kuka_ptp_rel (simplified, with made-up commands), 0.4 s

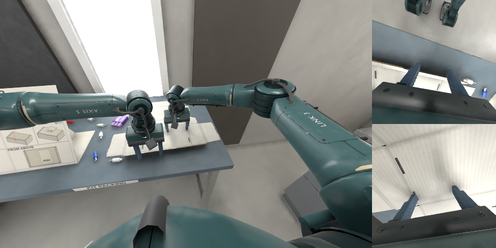R joints 89 16 -102 73 -96 72 -121, 568 -62 16, 19 0 -98, 1 100 0, 87. L joints 97 24 -102 104 -84 83 -99, 403 60 63, -4 5 -100, -5 100 5, 65. Torso joints 332. Base. Camera 107 -16 448, 74 -15 -66, -19 -98 0

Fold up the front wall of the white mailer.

R: PTP_REL {A1 0.00, A2 -0.08, A3 0.04, A4 -0.26, A5 0.04, A6 0.03, A7 -0.19}
R: GRIP(88.0)
L: PTP_REL {A1 0.14, A2 -1.74, A3 1.10, A4 -8.02, A5 1.27, A6 1.83, A7 -6.19}
L: GRIP(65.7)
